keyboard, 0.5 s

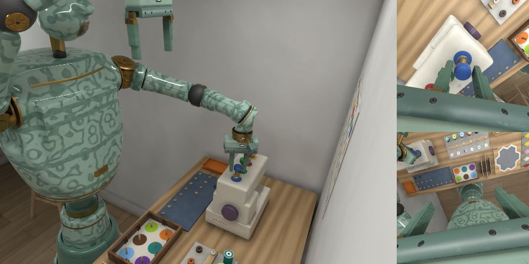R -101 135 669, 5 100 -3, -50 0 -87, 110. L 165 565 812, 0 100 -1, -100 0 -1, 35. Base. Camera 847, 2 46 89, 100 -4 0

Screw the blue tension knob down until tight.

L> w1 q57
